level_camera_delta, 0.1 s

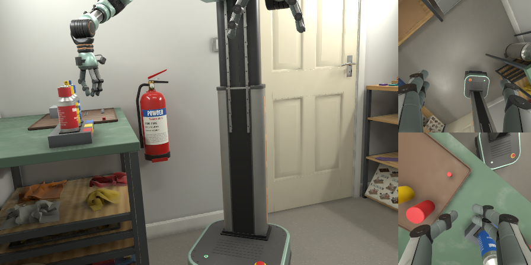R -421 66 1254, 0 100 1, 83 1 -56, 25, tips 0 -21 145, 12 22 147, -12 21 147. L 147 -75 731, 0 100 0, -93 0 36, 126, tips 0 75 145, 12 -74 147, -12 -74 147. Base. Camera 1058, -1 20 98, 100 6 0

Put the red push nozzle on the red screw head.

R502527545501502499498t500501500i500499500m500499500 L500500500500500500500
